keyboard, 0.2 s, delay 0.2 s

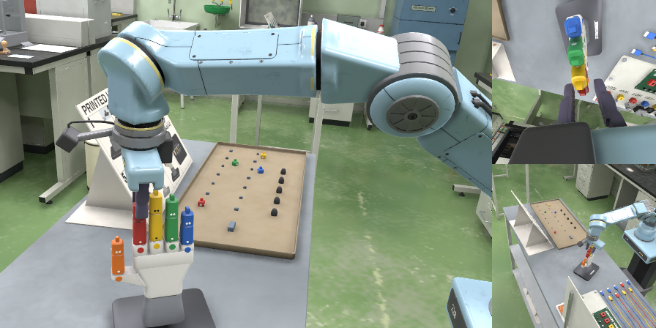R -132 306 625, -4 99 10, 31 11 -94, 28. Base. Camera 1430, 2 37 93, 100 -7 0

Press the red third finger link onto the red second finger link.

> d4 r18 w33 q3 x4
